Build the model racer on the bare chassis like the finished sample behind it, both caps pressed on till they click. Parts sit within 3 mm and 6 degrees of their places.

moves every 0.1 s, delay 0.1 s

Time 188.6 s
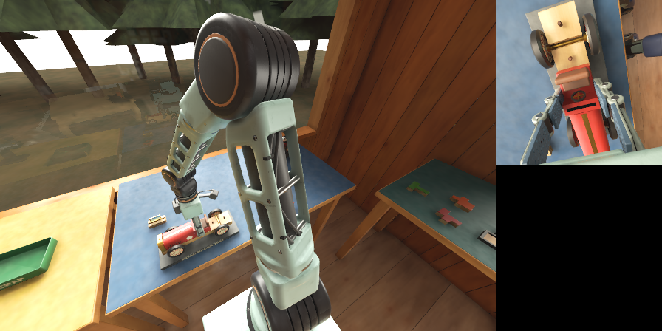C541 R451648333499600500546501411052e499511302

hold
hold
R501497500
R501485500
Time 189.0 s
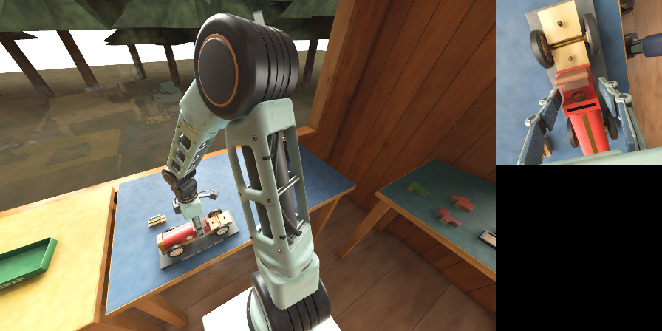C541 R451649333499600500546501411066e500511301

R500471500
R502465501
R507468503500501500466
R519476508499504500500
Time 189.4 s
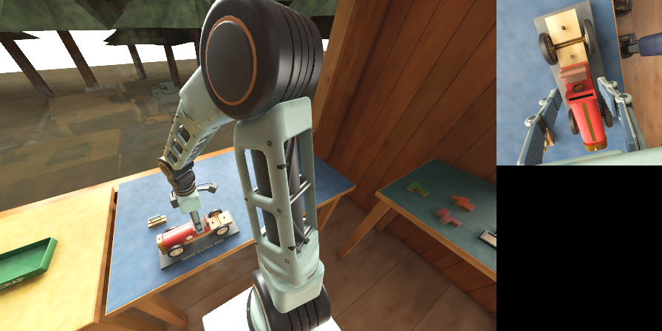C541 R452638334499600501546501411066e504508295

R532485514499507500500
R543493519500509500500
R547499521500511499500
R549503522500511499500
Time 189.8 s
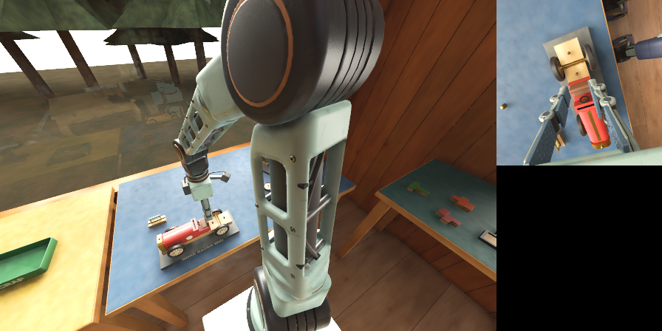C541 R467631340498600501535501406032e511505286

R549505522500511500500
R549507521500511500500
R549508521500510499500
R548509521500510499500
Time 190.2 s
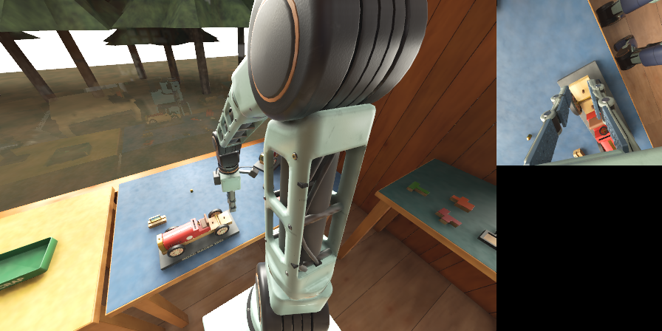C541 R486633349498600500521501402032e514505288

R548510521500511499500
R547510521500511499500
R547511521501510499500
R549512522501510499500
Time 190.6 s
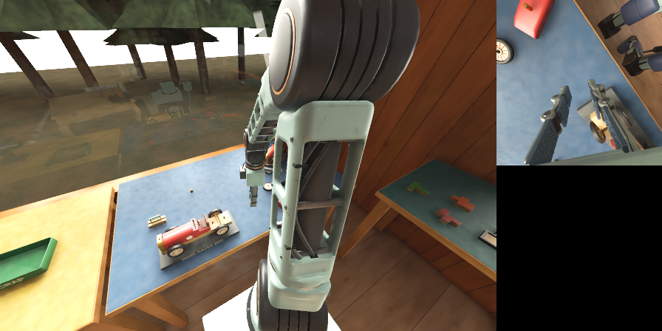C541 R510637359499600500503500400032e519507297

R548512521500511499500
R548512522500511499500
R546512521501510500500
R539510517501509500500
